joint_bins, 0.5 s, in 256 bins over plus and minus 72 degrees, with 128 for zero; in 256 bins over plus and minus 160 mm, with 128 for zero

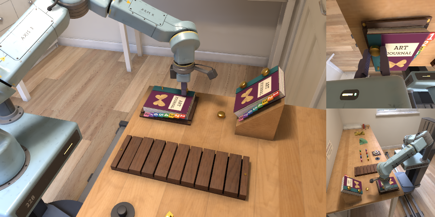R joints -74 61 -54 85 -105 -73 18, 482 413 56, 0 1 -100, 16 -99 -1, 23. Torso joints 494. Base. Camera 653 -278 611, -26 70 -66, 95 29 -6

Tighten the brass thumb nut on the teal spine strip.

124 130 123 130 133 126 222 1 128 128 128 128
